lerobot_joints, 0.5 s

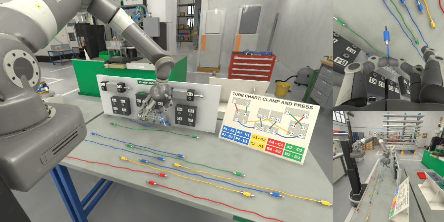R joints -11 58 -44 99 -98 -60 3, 608 -164 980, 10 14 -98, -58 81 6, 0, tips 0 -12 159, 30 95 176, 0 6 162, -30 95 176. Torso joints 943. Base. Camera -166 -378 1392, 87 19 -45, 21 -98 -2
{"j1.pos": -11.0, "j2.pos": 58.3, "j3.pos": -43.7, "j4.pos": 99.3, "j5.pos": -98.0, "j6.pos": -59.9, "j7.pos": 3.4, "grip.pos": 0, "thumb_x.pos": 0.0, "thumb_y.pos": -11.9, "thumb_z.pos": 159.0, "index_x.pos": 30.3, "index_y.pos": 94.8, "index_z.pos": 176.5, "middle_x.pos": 0.0, "middle_y.pos": 6.5, "middle_z.pos": 161.7, "ring_x.pos": -30.3, "ring_y.pos": 94.9, "ring_z.pos": 176.1, "t1.pos": 943.5, "forward.pos": 0.0, "left.pos": 0.0, "turn_left.pos": 0.0}

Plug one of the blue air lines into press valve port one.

{"j1.pos": -30.4, "j2.pos": 48.1, "j3.pos": -52.0, "j4.pos": 102.2, "j5.pos": -110.3, "j6.pos": -65.8, "j7.pos": 25.0, "grip.pos": 0, "thumb_x.pos": 0.0, "thumb_y.pos": -2.4, "thumb_z.pos": 153.4, "index_x.pos": 30.3, "index_y.pos": 94.4, "index_z.pos": 176.6, "middle_x.pos": 0.0, "middle_y.pos": -8.9, "middle_z.pos": 152.1, "ring_x.pos": -30.3, "ring_y.pos": 95.2, "ring_z.pos": 176.2, "t1.pos": 943.4, "forward.pos": 0.0, "left.pos": 0.0, "turn_left.pos": 0.0}
